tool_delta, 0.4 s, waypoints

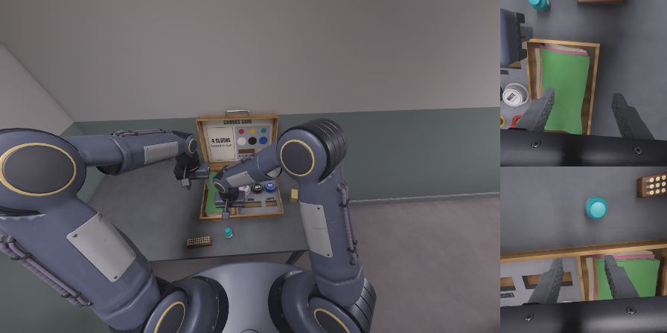R -73 650 320, 1 100 0, -100 1 -5, 49. L -202 548 376, -1 100 1, -100 0 -5, 69. Base. Head -3 49. Camera 781, 0 75 66, 100 0 0

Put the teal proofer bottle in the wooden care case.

R539517515500499498500 L500500500500500498500 B500500500 E501500
